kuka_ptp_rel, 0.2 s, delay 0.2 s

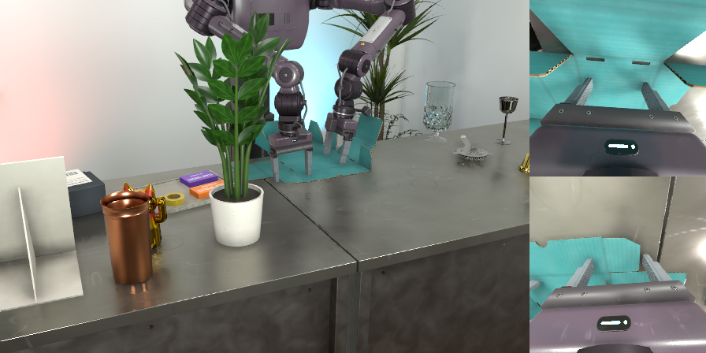R joints 86 18 -121 68 -56 10 -37, 550 -125 14, 0 5 -100, 2 -100 -5, 90. L joints 84 26 -116 91 -51 -1 64, 457 62 16, 0 -19 -98, 100 0 0, 90. Torso joints 871. Base. Camera 1971 -788 603, -87 35 -36, 38 92 -1

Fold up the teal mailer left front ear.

R: PTP_REL {A1 0.31, A2 0.10, A3 0.18, A4 0.45, A5 -0.27, A6 -0.06, A7 0.23}
L: PTP_REL {A1 0.01, A2 0.02, A3 0.01, A4 0.11, A5 -0.02, A6 -0.08, A7 0.06}
L: GRIP(90.3)
